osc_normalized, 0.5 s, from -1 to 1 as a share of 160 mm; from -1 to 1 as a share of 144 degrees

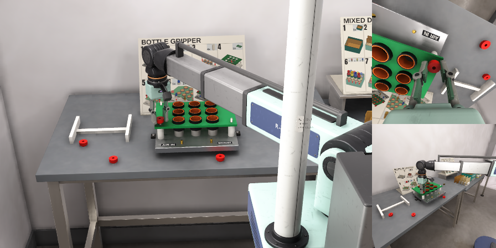R 691 440 118, 0 0 -100, -37 93 0, 28. Camera -847 385 923, 88 -2 -48, -4 -100 -3

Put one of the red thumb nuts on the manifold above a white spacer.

[0.000, 0.000, -0.008, 0.000, -0.001, -0.362, 0.62]
